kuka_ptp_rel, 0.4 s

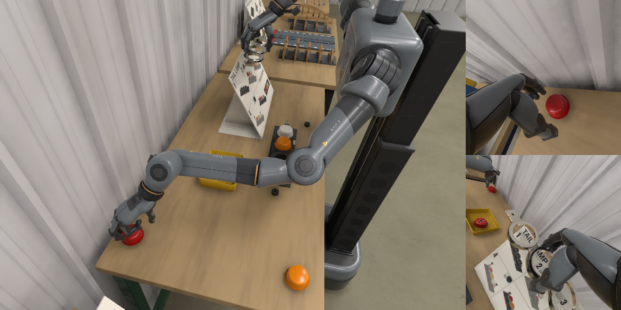R joints 97 95 -79 132 -89 57 -142, 431 -116 329, 0 0 -100, 91 42 0, 70, tips 17 5 124, 28 91 125, 6 91 124, -14 43 56. L joints 26 46 -12 65 21 -62 49, 638 574 65, 0 0 -100, -70 -71 0, 72, tips 17 -3 124, 28 -91 125, 6 -91 124, -13 -40 67. Torso joints 704. Base. Camera 288 960 767, 15 -72 -68, -97 -23 3

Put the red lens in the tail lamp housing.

R: PTP_REL {A1 -0.06, A2 -0.10, A3 -0.05, A4 -0.17, A5 -0.01, A6 -0.04, A7 -0.09}
R: GRIP(55.2)
L: PTP_REL {A1 2.31, A2 -0.94, A3 -0.92, A4 -3.15, A5 -1.04, A6 0.23, A7 1.19}
L: GRIP(72.1)
SET_base({forward -0.1, left 0.0, turn_left 0.05})
